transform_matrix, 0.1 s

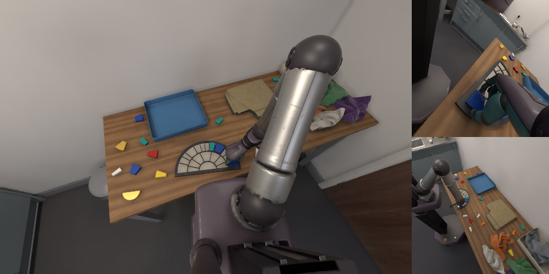R 296 -8 26, 1 1 -100, -35 94 1, 27, tips 16 18 124, 15 75 125, 6 45 63, -10 43 56, -22 42 51. Base. Camera 8 148 804, 49 -4 -87, -7 -100 0
matrix: -0.937 -0.350 0.010 0.296 -0.350 0.937 0.015 -0.008 -0.014 0.011 -1.000 0.026; gripper: 0.027; thumb: 0.016 0.018 0.124; index: 0.015 0.075 0.125; middle: 0.006 0.045 0.063; ring: -0.010 0.043 0.056; little: -0.022 0.042 0.051
base: 0.000 0.000 0.000

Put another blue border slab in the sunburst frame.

matrix: -0.937 -0.349 0.001 0.297 -0.349 0.937 -0.001 -0.008 -0.001 -0.002 -1.000 0.025; gripper: 0.013; thumb: 0.016 0.022 0.124; index: 0.015 0.071 0.125; ring: -0.010 0.042 0.056
